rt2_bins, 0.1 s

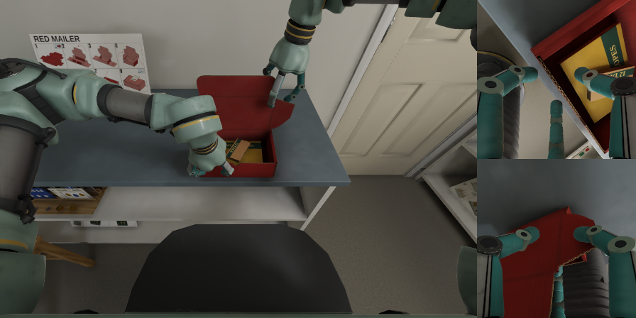R 578 -106 997, 10 14 -99, -82 -55 -16, 50, tips 0 -33 146, 28 17 147, -29 16 147. L 435 73 862, 34 0 -94, 94 0 34, 53, tips 0 34 147, 30 -17 147, -30 -17 147. Base. Head 0 49. Camera 105 0 1270, 66 0 -75, 0 -100 0

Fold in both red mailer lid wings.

0 128 128 128 128 128 128 165 128 128 128 128 128 128 128 128 128 131 134 137 129 129 120 184 128 128 128 128 128 128 128 128 128 128 128 128 128 128
